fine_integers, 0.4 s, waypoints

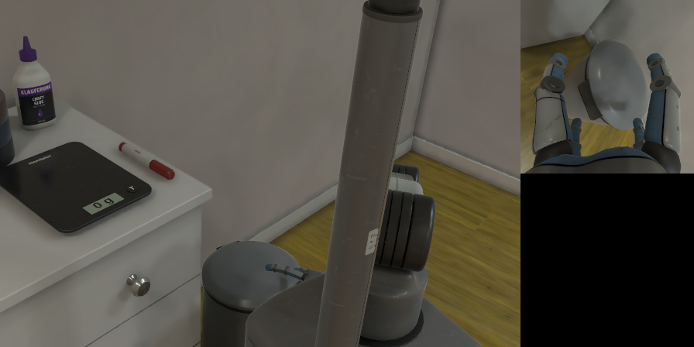R 403 -129 405, 76 39 -52, 51 -85 11, 126, tips 0 -73 123, 72 0 123, 0 72 123, -72 0 123. Camera -458 552 1408, 70 -48 -53, -54 -84 5
40345,-12911,40509,-24811,-7738,-14421,12610,0,-7257,12321,7239,0,12327,0,7240,12327,-7238,0,12328

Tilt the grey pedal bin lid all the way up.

42645,-11868,40262,-24815,-7742,-14422,12610,0,-7253,12323,7235,0,12329,0,7235,12329,-7235,0,12329
